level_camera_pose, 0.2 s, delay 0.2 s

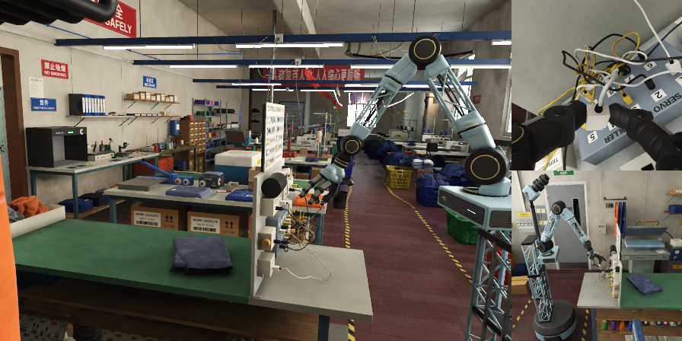R 303 377 1598, -40 91 8, -75 -27 -61, 15, tips 0 -20 175, 30 94 176, 0 19 177, -30 94 177. Base. Camera 702, 0 15 99, 100 -3 0
R576594650460591508425473439015t500500500i500500500m500500500r500500500 B500500500

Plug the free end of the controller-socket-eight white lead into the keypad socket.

R566593654452588502466483408001t500521491m500468484
